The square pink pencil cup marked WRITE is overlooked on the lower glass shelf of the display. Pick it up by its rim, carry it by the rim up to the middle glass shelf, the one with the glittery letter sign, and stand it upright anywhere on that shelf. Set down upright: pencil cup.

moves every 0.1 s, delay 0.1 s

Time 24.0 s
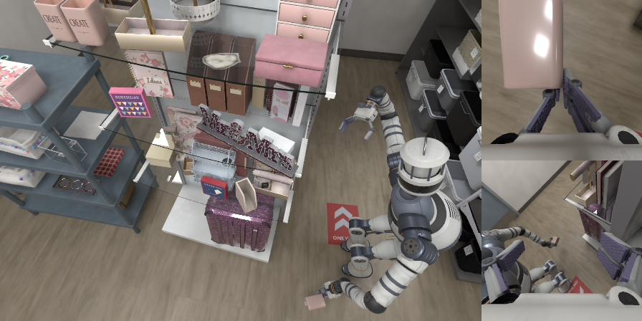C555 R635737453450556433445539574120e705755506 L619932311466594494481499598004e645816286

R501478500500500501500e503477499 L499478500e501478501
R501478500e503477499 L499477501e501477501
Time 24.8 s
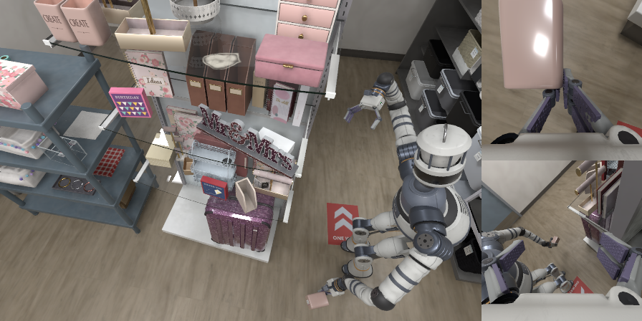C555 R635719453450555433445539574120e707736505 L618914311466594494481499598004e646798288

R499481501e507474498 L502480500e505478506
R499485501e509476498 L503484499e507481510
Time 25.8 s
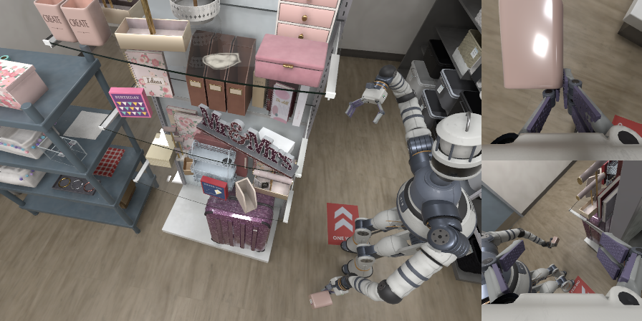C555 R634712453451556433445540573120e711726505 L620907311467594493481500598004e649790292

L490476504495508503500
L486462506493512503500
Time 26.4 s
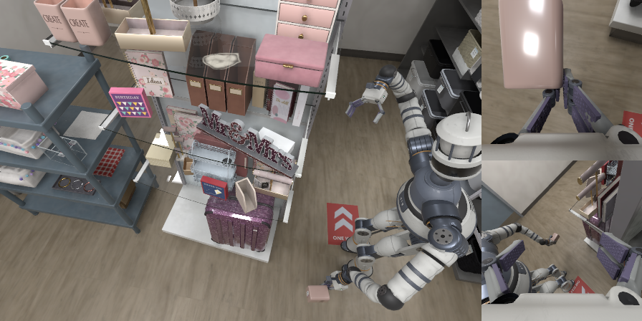C555 R634712453451556433445540573120e711725505 L613887314459591490503513599004e641776284

L481450509490517504500
L481450509490517504500
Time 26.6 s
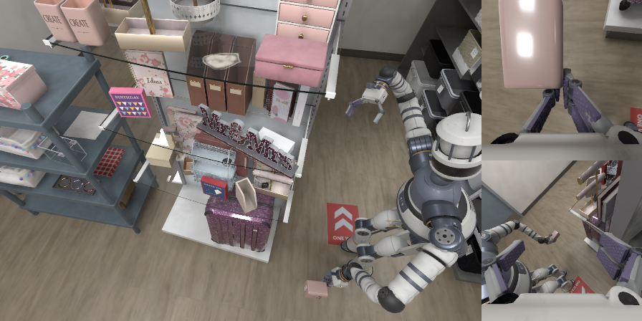C555 R634712453451556433445540573120e711725505 L610877316456589489515519597004e638770281

L481451509489517504500
L481450508489517505500
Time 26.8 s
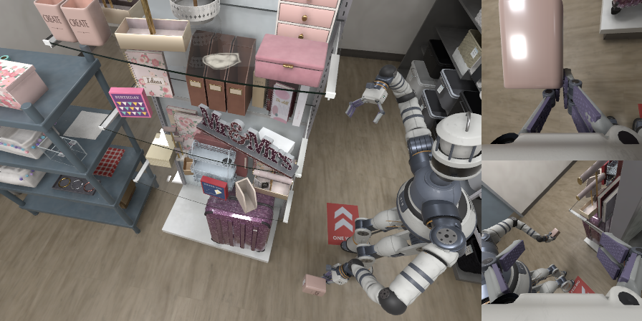C555 R634712453451556433445540573120e711725505 L606867318452587489526526593004e636764280

L481450509490517505500
L482450509490517505500
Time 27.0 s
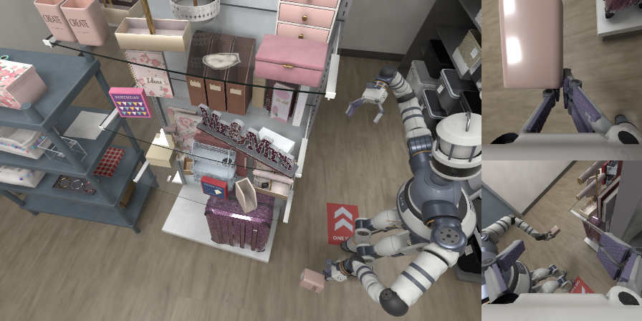C555 R634712453451556433445540573120e711725505 L603857319448585488535534587004e635759278

L481450509489517505500
L482450509489517505500
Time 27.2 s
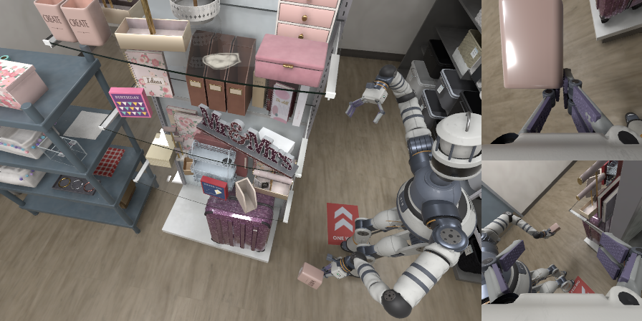C555 R634712453451556433445540573120e711725505 L599848321445583489544540580004e634754277

L482449509489517505500
L484450509488516505500
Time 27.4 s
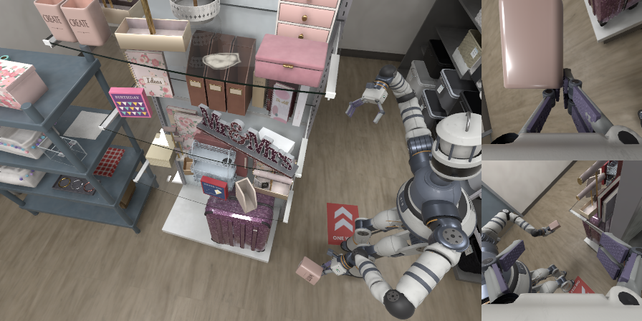C555 R634712453451556433445540573120e711725505 L596838323441580490552547571004e633748275

L485451509488516505500
L485451508487515505500e501477496
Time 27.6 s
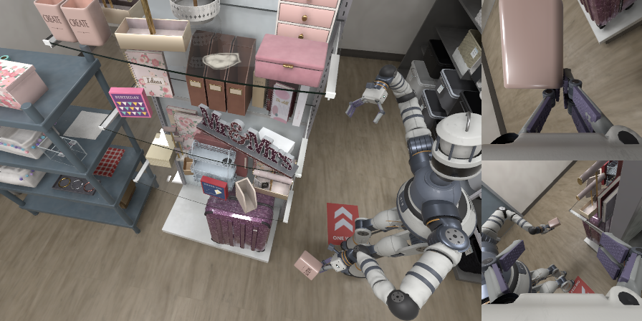C555 R634712453451556433445540573120e711725505 L593828324438578490558554561004e633743275

L486451507487515505500e502477496
L487453507487515505500
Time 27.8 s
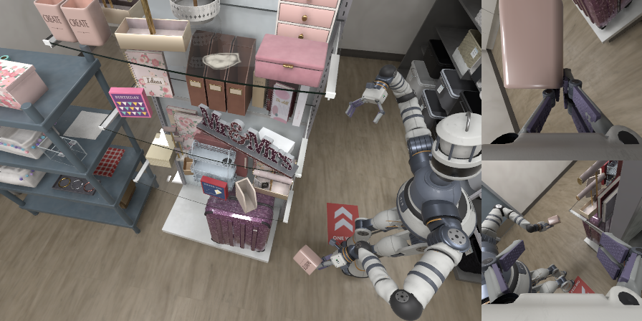C555 R634712453451556433445540573120e711725505 L590819326435575491563560549004e634738274

L488455507487515505500
L489455507487514506500
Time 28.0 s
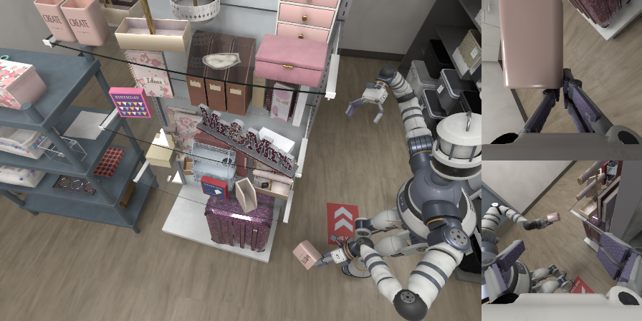C555 R634712453451556433445540573120e711725505 L588810327432573491566566537004e634733274

L490457506487514506500
L491458506487514506500
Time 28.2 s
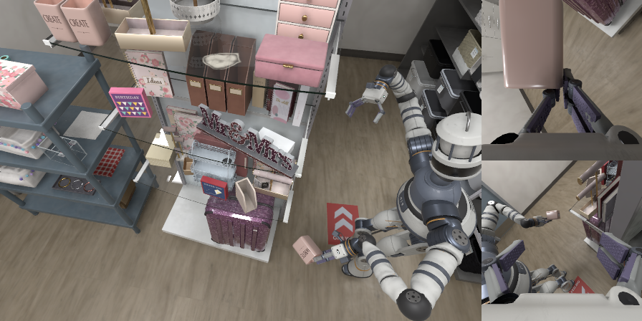C555 R634712453451556433445540573120e711725505 L586801329429570492567571524004e635729273

L492460506487513506500
L492460506486513506500
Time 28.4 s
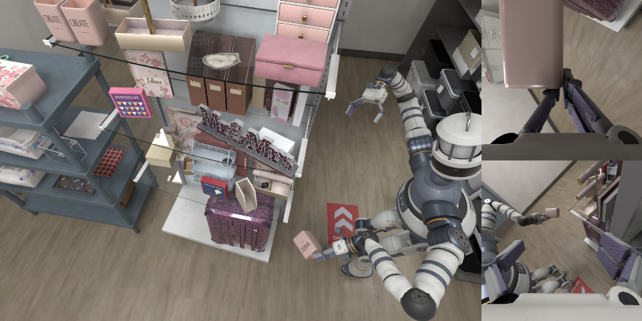C555 R634712453451556433445540573120e711725505 L584793330426567493566574510004e636724273

L492461506486513506500
L492461506486513505500
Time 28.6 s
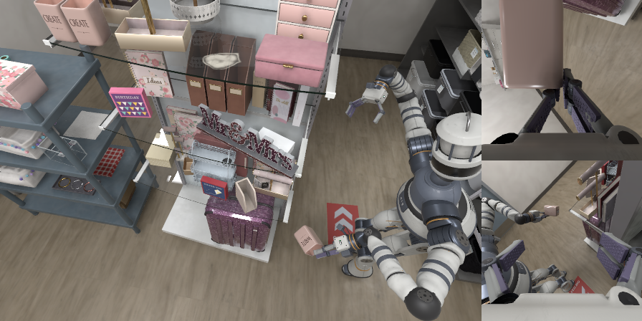C555 R634712453451556433445540573120e711725505 L583785331423563493564577497004e637720273

L493461506487513505500
L493460506487513506500
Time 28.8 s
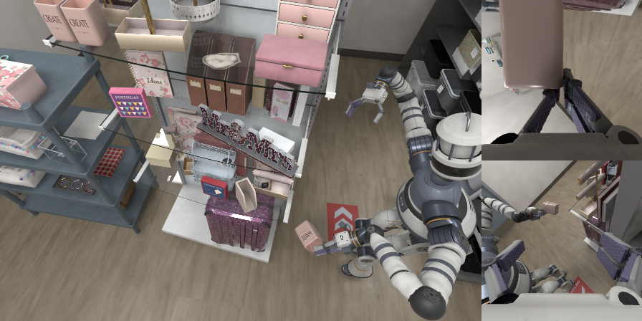C555 R634712453451556433445540573120e711725505 L581778332421561495561578483004e638716273

L493460506487513506500e511487495
L492460506486514506500
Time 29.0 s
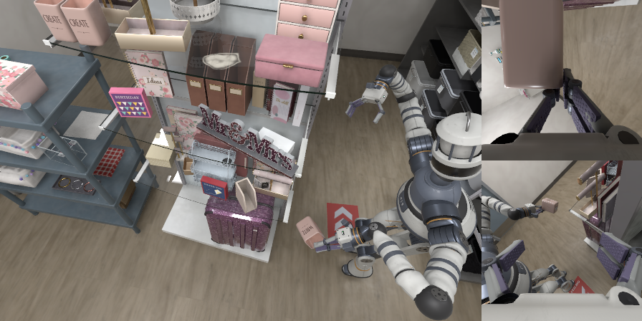C555 R634712453451556433445540573120e711725505 L580770333418557497556578470004e640713273

L493461506487513506500
L493459507487513506500
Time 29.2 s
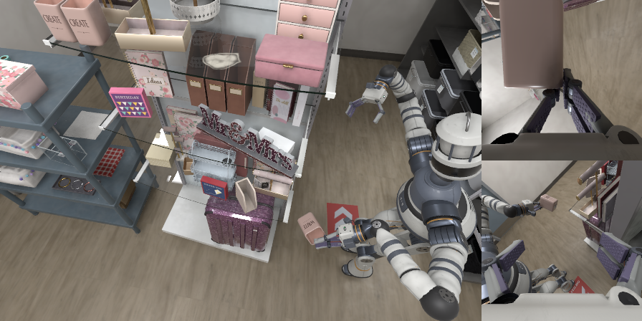C555 R634712453451556433445540573120e711726505 L579764334417555499551576460004e642712272

L494458508487513506500e509494496
L494456510486513506500e505500496
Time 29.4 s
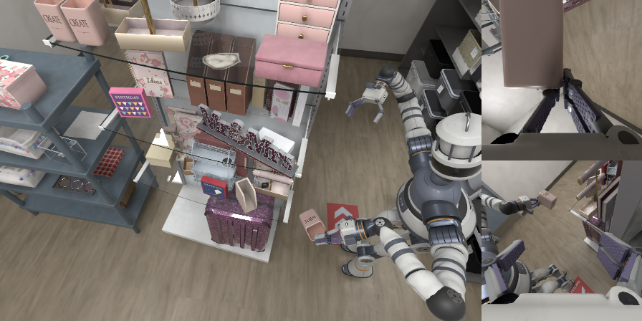C555 R634712453451556433445540573120e711726505 L578756335415552501544574449004e644709272

L495456511486513506500e502502497
L496455514487513506500e499501500
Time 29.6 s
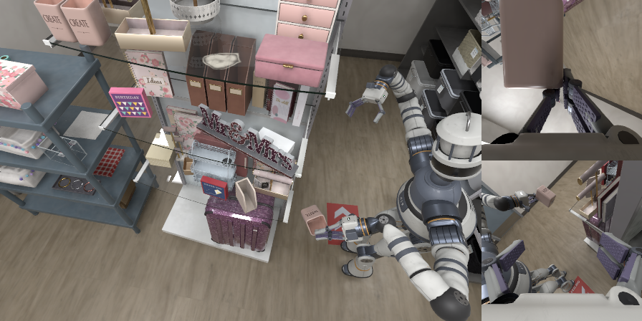C555 R634712453451556433445540573120e711725505 L576745338413549505535568435004e645708271

L497452515487513507500e499497503
L498453517487512507500e497494506
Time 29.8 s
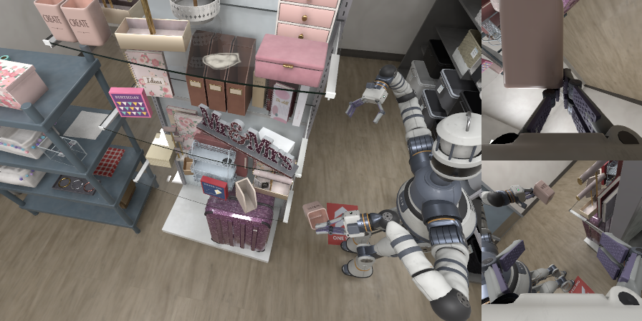C555 R634712453451556433445540573120e711725505 L576736341412547508526562426004e645708271

L498452519486512507500e497489508
L499451520486512507500e495489510
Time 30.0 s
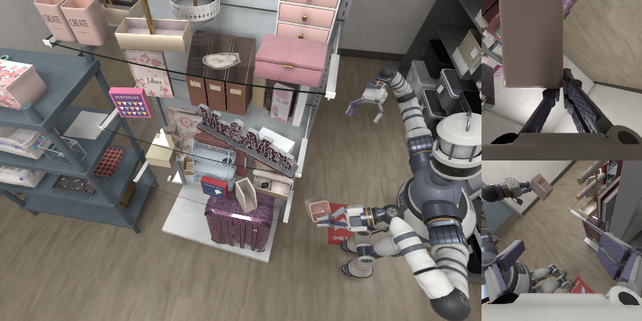C555 R634712453451556433445540573120e711726505 L575727344411544511517555418004e644706273

L500450522486513507500e495487512
L501451523486513507500e496485514
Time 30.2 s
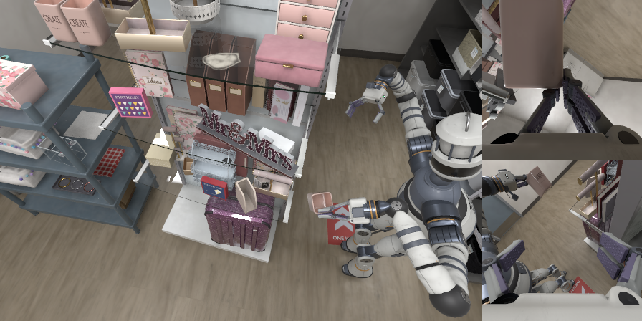C555 R634712453451556433445540573120e711725505 L575717348410542515508547412004e643703276

L502451524487512508500e494486517
L503450525487512508500e494485519
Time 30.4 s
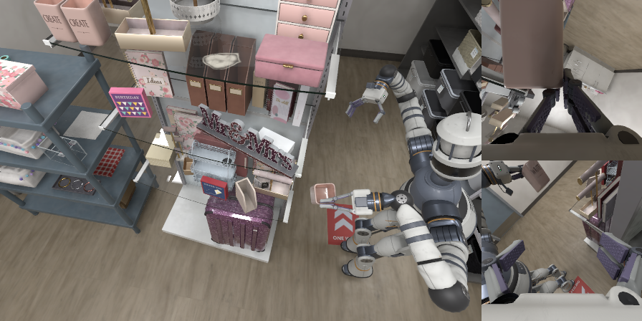C555 R634712453451556433445540573120e711725505 L575708353410540519498538407004e642699279

L503449526487512508500e493485521
L502449529487512508500e492484525
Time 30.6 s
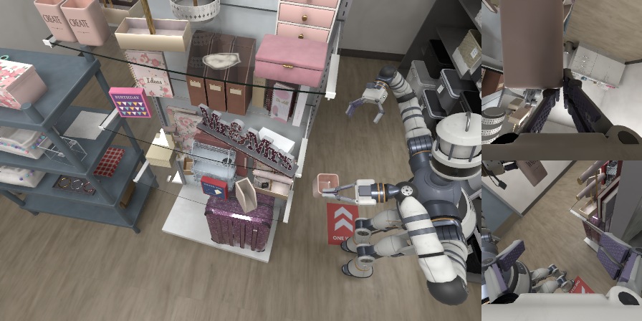C555 R634712453451556433445540573120e711725505 L576700357410538521491531405004e641698281

L501451532487511507500
L500454535489510506500
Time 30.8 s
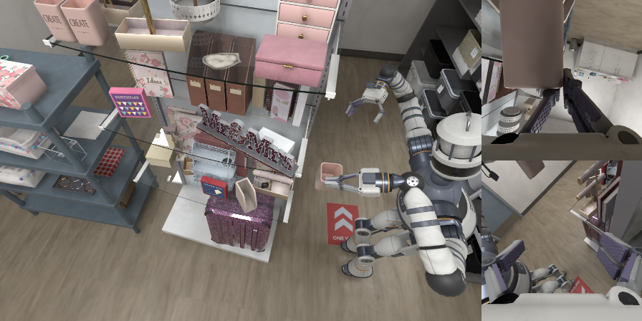C555 R634712453451556433445540574120e711725505 L576688364411536526479518404004e639692290

L500456539491509506500
L499461542493508505500
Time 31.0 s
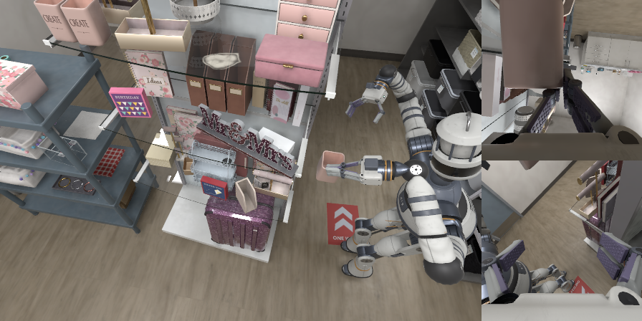C555 R634712453451556433445540574120e711725505 L576681369411536528474511404004e639690293

L498465543495506505500
R500500500 L497472540497505504500
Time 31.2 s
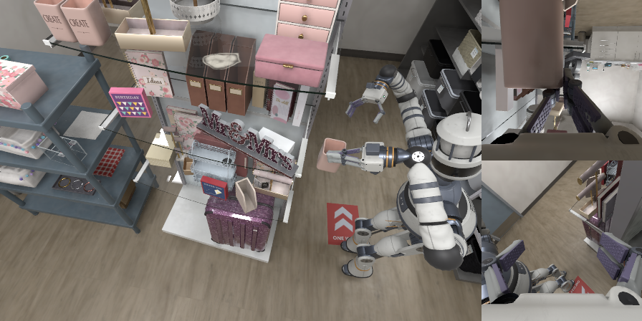C555 R634712453451556433445540574120e711725505 L576671380412536532467504406004e639683306

L498477536498503503500
L498483528499502502500
